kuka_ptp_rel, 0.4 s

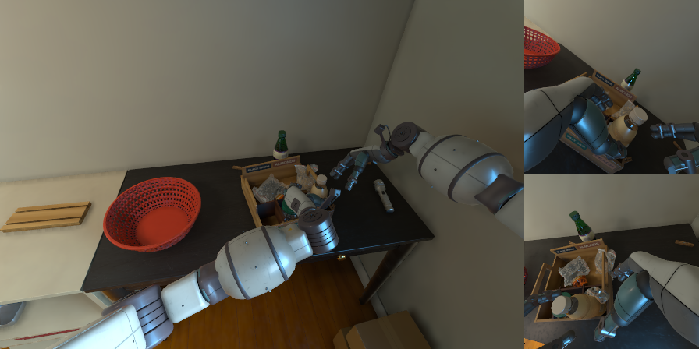R joints 76 37 -69 61 100 -63 20, 814 -188 937, -45 54 -71, 89 19 -41, 117, tips 22 -11 153, 30 125 155, 6 127 155. L joints 42 14 -58 101 -25 -82 142, 726 -76 929, 72 -44 -54, -48 -88 7, 90, tips 22 0 153, 30 -111 155, 6 -110 154. Torso joints 546. Base. Head 8 42. Camera 140 12 1532, 74 10 -67, 14 -99 0

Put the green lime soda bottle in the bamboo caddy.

R: PTP_REL {A1 2.18, A2 -0.52, A3 -2.85, A4 -1.71, A5 -0.97, A6 -4.81, A7 15.28}
R: GRIP(117.6)
L: PTP_REL {A1 1.10, A2 5.89, A3 3.66, A4 7.11, A5 5.35, A6 -1.76, A7 -4.09}
L: GRIP(93.9)
L: SET_thumb({thumb_x -0.1, thumb_y -3.4, thumb_z 0.0})
